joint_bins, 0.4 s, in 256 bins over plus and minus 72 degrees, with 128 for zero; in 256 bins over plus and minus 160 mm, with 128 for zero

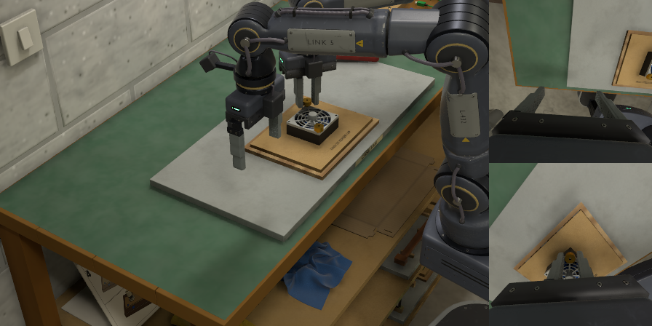R joints -35 62 21 51 -32 86 -97, 481 165 80, 0 0 -100, -47 -88 0, 25. L joints 9 0 -19 84 -18 87 -20, 332 470 190, 0 0 -100, 17 -99 0, 100. Torso joints 424. Base. Camera -466 1275 986, 58 -56 -59, -71 -70 -4

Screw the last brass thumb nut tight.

128 128 128 128 128 128 128 0 128 128 128 128 128 128 128 232 128 128 128 128
